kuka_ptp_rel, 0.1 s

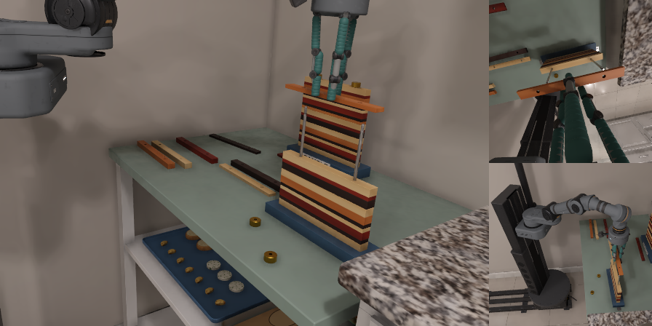R joints -1 21 52 39 -35 110 -106, 667 -164 302, -1 0 -100, 78 -63 -1, 32. Torso joints 839. Base. Camera 312 -924 442, 24 91 -34, 97 -23 5

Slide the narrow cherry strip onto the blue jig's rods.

PTP_REL {A1 1.12, A2 -1.27, A3 0.79, A4 -1.46, A5 -0.54, A6 1.03, A7 -0.40}
GRIP(24.5)
